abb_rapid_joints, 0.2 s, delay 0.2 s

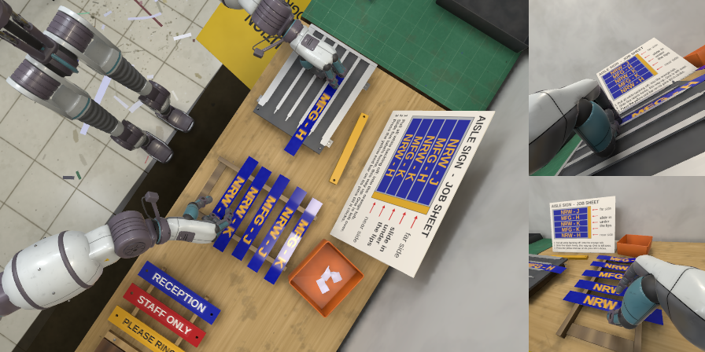R joints 53 59 -75 119 30 -36 88, 567 -102 69, 0 58 -81, 100 1 0, 25, tips 21 27 153, 22 90 155, 9 55 93. L joints -1 37 -3 111 2 -24 36, 641 379 59, 63 -3 -78, -78 -1 -63, 0, tips 30 -55 100, 26 -67 156, 8 -54 93. Torso joints 562. Base. Camera 670 -19 1041, -4 6 -100, 83 55 0
T_ROB_R: MoveAbsJ [53.4,58.9,-75.4,118.6,29.8,-35.8,88.1], vmax, fine, tool0;
T_ROB_R: g_MoveTo 25.3;
T_ROB_R: Set_thumb [21.1,26.6,153.5];
T_ROB_R: Set_index [22.3,90.2,154.8];
T_ROB_R: Set_middle [8.8,54.6,93.2];
T_ROB_L: MoveAbsJ [-1.3,36.9,-2.6,110.8,2.2,-23.7,36.3], vmax, fine, tool0;
T_ROB_L: g_MoveTo 0.0;
T_ROB_L: Set_thumb [29.6,-55.1,99.5];
T_ROB_L: Set_index [26.0,-67.4,156.0];
T_ROB_L: Set_middle [8.2,-54.4,93.2];
Set_torso [562.2];
Set_base [0.0,0.0,0.0];

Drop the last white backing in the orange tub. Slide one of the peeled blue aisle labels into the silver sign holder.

T_ROB_R: MoveAbsJ [54.2,58.5,-75.3,118.7,30.1,-36.4,87.9], vmax, fine, tool0;
T_ROB_R: Set_thumb [21.2,26.4,153.5];
T_ROB_R: Set_index [22.2,90.3,154.8];
T_ROB_R: Set_middle [8.8,54.5,93.3];
T_ROB_L: MoveAbsJ [-1.6,42.5,-1.7,105.8,6.9,-19.9,37.0], vmax, fine, tool0;
T_ROB_L: Set_thumb [30.0,-54.8,100.1];
T_ROB_L: Set_index [29.7,-41.4,145.6];
Set_torso [560.2];
Set_base [-0.1,0.0,0.0];
